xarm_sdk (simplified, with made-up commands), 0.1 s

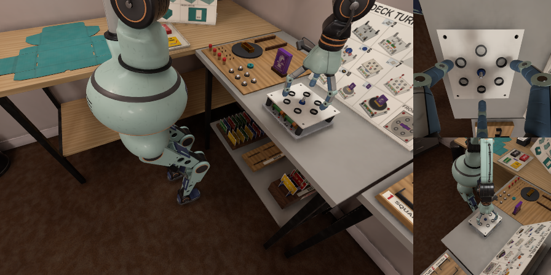R 358 -317 893, 2 -1 -100, 86 -51 2, 113, tips 0 -65 146, 56 32 146, -55 32 147. Base. Camera -155 -623 1278, 30 57 -77, 89 -45 2
arm.set_servo_cartesian([357.6, -317.4, 893.1, 179.0, 0.0, 59.5])
arm.set_gripper_position(675)
arm.move_thumb(0.0, -65.2, 146.3)
arm.move_index(55.5, 31.7, 146.1)
arm.move_middle(-55.4, 32.3, 146.5)
base.move(0.0, 0.0, 0.0)

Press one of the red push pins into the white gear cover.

arm.set_servo_cartesian([358.0, -317.7, 892.5, 179.1, 0.0, 59.5])
arm.set_gripper_position(673)
arm.move_thumb(0.0, -64.1, 146.1)
arm.move_index(56.2, 32.2, 146.8)
arm.move_middle(-56.0, 32.3, 147.0)
base.move(-0.2, 0.0, 0.0)
